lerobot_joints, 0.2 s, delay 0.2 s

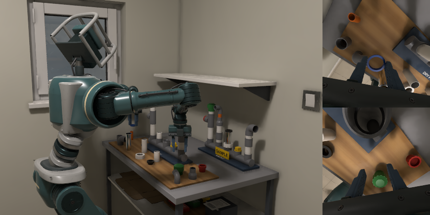R joints 99 31 -115 94 -83 70 9, 480 -137 112, 0 0 -100, 78 -62 0, 47. L joints 100 55 -111 84 -83 79 -135, 512 357 148, 0 0 -100, 30 -95 0, 40. Torso joints 371. Base. Camera -467 -1249 568, 59 79 -17, 80 -60 1
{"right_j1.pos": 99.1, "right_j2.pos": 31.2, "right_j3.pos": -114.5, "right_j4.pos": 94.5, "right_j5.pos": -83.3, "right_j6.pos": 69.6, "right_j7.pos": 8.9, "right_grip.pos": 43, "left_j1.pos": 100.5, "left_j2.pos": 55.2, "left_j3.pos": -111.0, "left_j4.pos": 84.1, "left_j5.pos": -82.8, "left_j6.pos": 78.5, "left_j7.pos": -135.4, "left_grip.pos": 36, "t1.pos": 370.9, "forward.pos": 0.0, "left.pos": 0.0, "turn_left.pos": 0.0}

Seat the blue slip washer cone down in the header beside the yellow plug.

{"right_j1.pos": 99.0, "right_j2.pos": 31.2, "right_j3.pos": -114.5, "right_j4.pos": 94.4, "right_j5.pos": -83.3, "right_j6.pos": 69.6, "right_j7.pos": 8.8, "right_grip.pos": 43, "left_j1.pos": 104.9, "left_j2.pos": 53.4, "left_j3.pos": -107.8, "left_j4.pos": 98.4, "left_j5.pos": -81.8, "left_j6.pos": 83.5, "left_j7.pos": -117.6, "left_grip.pos": 27, "t1.pos": 371.1, "forward.pos": 0.0, "left.pos": -0.1, "turn_left.pos": 0.0}
